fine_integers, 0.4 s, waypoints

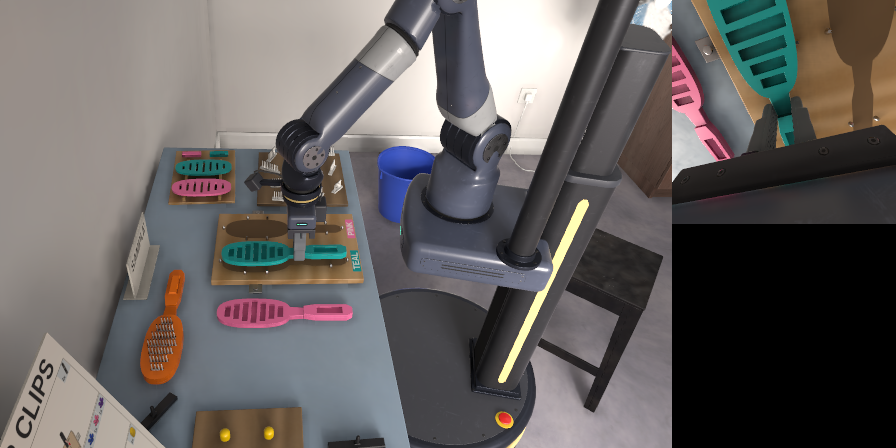R 368 269 43, 0 0 -100, 24 -97 0, 19. Base. Camera 237 1003 717, 7 -77 -63, -99 -15 8
36835,26939,4253,31160,3834,-80,1946,0,0,0

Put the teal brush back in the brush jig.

36736,27024,3230,31165,3835,-72,0,2,-2,1
